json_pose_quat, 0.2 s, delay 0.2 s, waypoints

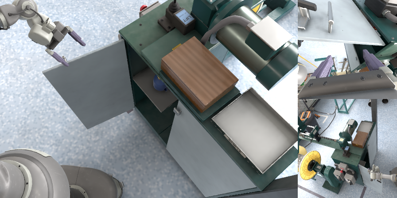R 545 -77 450, -21 -59 -78, 89 -45 10, 94. Camera 31 -438 1316, 38 5 -92, 12 -99 0
{"arm": {"position": [0.545, -0.077, 0.450], "rotation": [0.211, 0.814, 0.478, -0.255], "gripper": 0.094}}

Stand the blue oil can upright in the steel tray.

{"arm": {"position": [0.518, -0.131, 0.450], "rotation": [0.272, 0.748, 0.545, -0.262]}}
